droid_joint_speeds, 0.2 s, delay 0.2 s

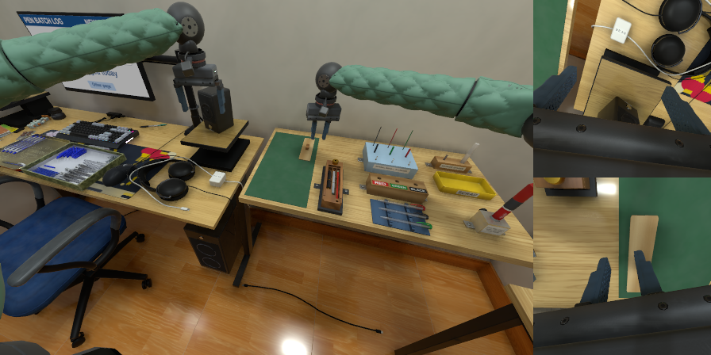R joints 96 33 -95 91 95 -88 53, 852 -99 96, 0 0 -100, -9 100 0, 32. L joints 104 55 -89 108 101 -99 54, 733 286 236, 0 0 -100, 0 100 0, 110. Torso joints 535. Camera 147 13 498, 74 9 -67, 13 -99 0

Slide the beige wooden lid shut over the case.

[-0.09, -0.16, -0.01, -0.28, -0.03, 0.03, 0.32, 0.71, 0.00, 0.00, 0.00, 0.01, 0.00, 0.00, 0.01, 0.00, 0.000]
